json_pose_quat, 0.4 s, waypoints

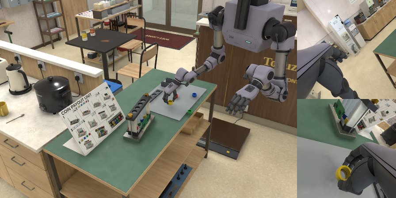R 343 -326 54, 0 0 -100, 98 -20 0, 34, tips 15 22 124, 23 71 125, 5 71 125, -11 40 61, -27 38 55. L 470 294 367, 34 -3 -94, -94 -3 -33, 96, tips 15 12 123, 26 -105 124, 5 -106 125, -16 -106 122, -40 -102 103. Base. Camera 1446 896 1116, -50 -68 -53, -79 61 -3
{"right": {"position": [0.343, -0.326, 0.054], "rotation": [0.000, 0.773, 0.634, 0.001], "gripper": 0.034, "thumb": [0.015, 0.022, 0.124], "index": [0.023, 0.071, 0.125], "middle": [0.005, 0.071, 0.125], "ring": [-0.011, 0.040, 0.061], "little": [-0.027, 0.038, 0.055]}, "left": {"position": [0.470, 0.294, 0.367], "rotation": [0.107, -0.704, 0.690, -0.134], "gripper": 0.096, "thumb": [0.015, 0.012, 0.123], "index": [0.026, -0.105, 0.124], "middle": [0.005, -0.106, 0.125], "ring": [-0.016, -0.106, 0.122], "little": [-0.040, -0.102, 0.103]}, "base": [0.000, 0.000, 0.000]}

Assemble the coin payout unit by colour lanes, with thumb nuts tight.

{"right": {"position": [0.364, -0.324, 0.148], "rotation": [0.000, 0.773, 0.634, 0.000], "gripper": 0.019, "thumb": [0.016, 0.035, 0.122], "index": [0.022, 0.065, 0.124], "middle": [0.005, 0.065, 0.123], "ring": [-0.011, 0.041, 0.058], "little": [-0.027, 0.039, 0.052]}, "left": {"position": [0.470, 0.293, 0.367]}}
